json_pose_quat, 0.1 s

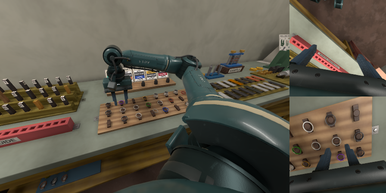R 418 -257 46, 1 0 -100, 51 86 0, 38. L 427 196 207, 0 0 -100, 0 100 0, 110. Base. Head -48 35. Camera 88 -65 331, 55 -60 -57, -74 -67 0
{"right": {"position": [0.418, -0.257, 0.046], "rotation": [0.007, 0.263, 0.965, 0.001], "gripper": 0.038}, "left": {"position": [0.427, 0.196, 0.207], "rotation": [0.000, -0.001, 1.000, 0.000], "gripper": 0.110}, "base": [0.000, 0.000, 0.000], "head": [-0.830, 0.611]}

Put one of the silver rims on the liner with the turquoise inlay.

{"right": {"position": [0.409, -0.253, 0.037], "rotation": [0.002, 0.264, 0.965, 0.002]}}
